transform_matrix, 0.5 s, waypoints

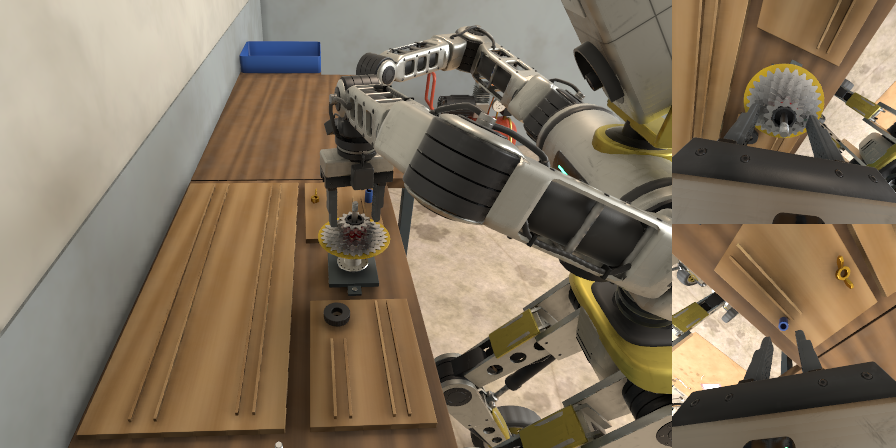R 381 -303 96, 0 0 -100, 90 -43 0, 32. L 415 -68 124, -1 0 -100, -97 -26 1, 65. Base. Camera 428 584 554, 2 -82 -57, -100 -4 1
right matrix: 0.426 0.905 -0.004 0.381 0.905 -0.426 0.002 -0.303 0.000 -0.005 -1.000 0.096; gripper: 0.032
left matrix: 0.259 -0.966 -0.005 0.415 -0.966 -0.259 -0.001 -0.068 0.000 0.005 -1.000 0.124; gripper: 0.065
base: 0.000 0.000 0.000

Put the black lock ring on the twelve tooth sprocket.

left matrix: 0.272 -0.962 -0.005 0.416 -0.962 -0.272 -0.001 -0.065 0.000 0.006 -1.000 0.153
